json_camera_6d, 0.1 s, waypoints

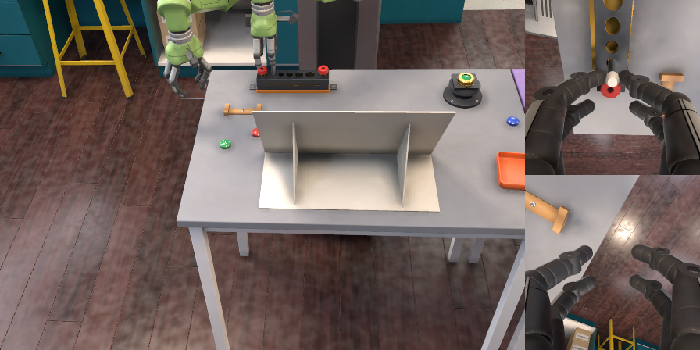R -194 -240 1660, 7 70 71, -89 37 -28, 39, tips 18 -27 147, 18 27 147, -18 27 147, -18 -27 146. L 10 -326 1718, 6 70 71, -8 72 -69, 10, tips 18 13 147, 18 -13 147, -18 -27 147, -18 27 146. Base. Camera 1961, -6 -70 -71
{"right": {"position": [-0.194, -0.240, 1.660], "rotation": [0.455, 0.613, -0.645, -0.888, 0.367, -0.277], "gripper": 0.039, "thumb": [0.018, -0.027, 0.147], "index": [0.018, 0.027, 0.147], "middle": [-0.018, 0.027, 0.147], "ring": [-0.018, -0.027, 0.146]}, "left": {"position": [0.010, -0.326, 1.718], "rotation": [0.995, 0.014, -0.097, -0.078, 0.716, -0.694], "gripper": 0.010, "thumb": [0.018, 0.013, 0.147], "index": [0.018, -0.013, 0.147], "middle": [-0.018, -0.027, 0.147], "ring": [-0.018, 0.027, 0.146]}, "base": [0.000, 0.000, 0.000]}

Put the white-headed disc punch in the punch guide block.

{"right": {"position": [-0.194, -0.240, 1.660], "rotation": [0.461, 0.616, -0.638, -0.885, 0.368, -0.284], "gripper": 0.038, "thumb": [0.018, -0.028, 0.147], "index": [0.018, 0.027, 0.147], "middle": [-0.018, 0.026, 0.147], "ring": [-0.018, -0.028, 0.146]}, "left": {"position": [0.010, -0.325, 1.718], "rotation": [0.994, 0.019, -0.107, -0.088, 0.716, -0.693], "gripper": 0.000, "thumb": [0.018, 0.007, 0.145], "index": [0.018, -0.005, 0.144], "middle": [-0.018, -0.027, 0.146], "ring": [-0.018, 0.027, 0.146]}, "base": [0.000, 0.000, 0.000]}
